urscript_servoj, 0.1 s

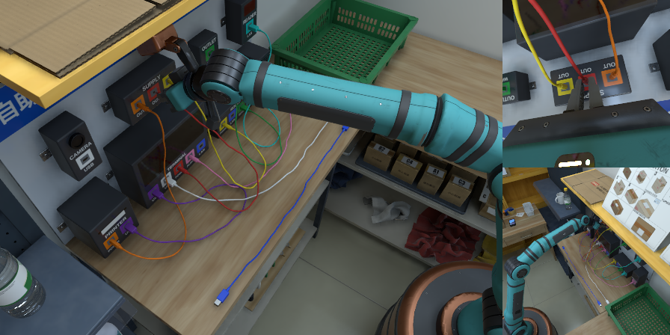R joints -6 19 71 -21 39 26, 1022 57 301, 80 -14 -59, 17 99 0, 10. Camera 551 615 906, 26 -57 -78, -91 -42 0
servoj([-0.1105, 0.3299, 1.2329, -0.3612, 0.6807, 0.4551])
rq_move(231)

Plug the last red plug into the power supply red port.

servoj([-0.1077, 0.3417, 1.2171, -0.3570, 0.6834, 0.4493])
rq_move(255)
